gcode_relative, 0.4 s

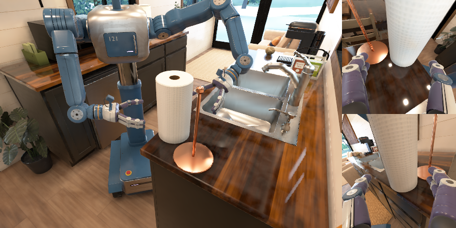R 544 55 134, 2 99 -12, 99 -4 -11, 124, tips 0 -71 146, 12 70 147, -12 70 147. L 540 330 152, 24 -80 -55, -95 -32 4, 126, tips 0 76 146, 12 -74 146, -12 -74 147. Camera 1183 53 571, -80 16 -58, 20 98 0

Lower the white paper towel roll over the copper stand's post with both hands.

T1 G91 G1 X-1.0 Y0.5 Z-0.6 A4.1 B0.4 C-0.6 S124.1
T2 G91 G1 X-24.8 Y-4.3 Z-15.5 A-1.6 B3.4 C-2.3 S126.1
